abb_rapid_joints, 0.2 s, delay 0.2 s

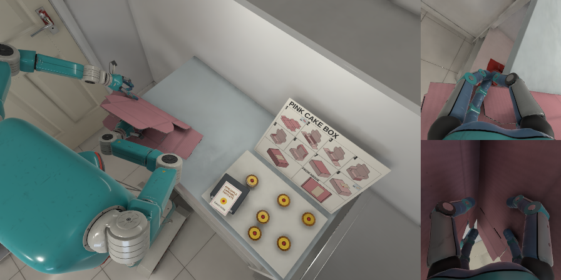R joints 53 -4 -88 85 -8 -83 -42, 405 132 888, 82 22 -53, -54 59 -60, 69, tips 0 -41 123, 41 0 124, 0 41 123, -42 0 123. L joints 64 63 -94 94 -126 22 46, 547 278 881, 52 -32 -79, 73 -30 61, 1, tips 0 7 123, 9 0 124, 0 -8 123, -94 0 111. Torso joints 526. Base. Camera 115 -464 1886, 36 22 -91, 53 -85 0
T_ROB_R: MoveAbsJ [53.2,-3.5,-87.9,84.5,-8.5,-83.4,-42.0], vmax, fine, tool0;
T_ROB_R: g_MoveTo 69.3;
T_ROB_R: Set_thumb [0.0,-41.4,123.3];
T_ROB_R: Set_index [41.0,0.0,123.5];
T_ROB_R: Set_middle [0.0,41.3,122.9];
T_ROB_R: Set_ring [-41.6,0.0,123.4];
T_ROB_L: MoveAbsJ [64.5,62.7,-93.9,94.5,-126.4,21.9,46.2], vmax, fine, tool0;
T_ROB_L: g_MoveTo 1.2;
T_ROB_L: Set_thumb [0.0,6.9,123.5];
T_ROB_L: Set_index [9.1,0.0,124.0];
T_ROB_L: Set_middle [0.0,-7.7,123.4];
T_ROB_L: Set_ring [-94.0,0.0,110.6];
Set_torso [526.4];
Set_base [0.0,0.0,0.0];

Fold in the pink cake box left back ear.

T_ROB_R: MoveAbsJ [52.9,-3.4,-88.3,83.4,-8.8,-82.2,-41.3], vmax, fine, tool0;
T_ROB_R: g_MoveTo 75.3;
T_ROB_R: Set_index [54.2,0.0,123.6];
T_ROB_R: Set_middle [0.0,47.1,123.5];
T_ROB_R: Set_ring [-42.1,0.0,123.4];
T_ROB_L: MoveAbsJ [63.9,62.7,-93.9,94.5,-127.2,21.9,46.0], vmax, fine, tool0;
T_ROB_L: g_MoveTo 0.3;
T_ROB_L: Set_thumb [0.0,6.7,123.4];
T_ROB_L: Set_index [6.7,0.0,123.0];
T_ROB_L: Set_middle [0.0,-6.7,123.0];
T_ROB_L: Set_ring [-97.0,0.0,107.5];
Set_base [0.2,0.0,0.0];
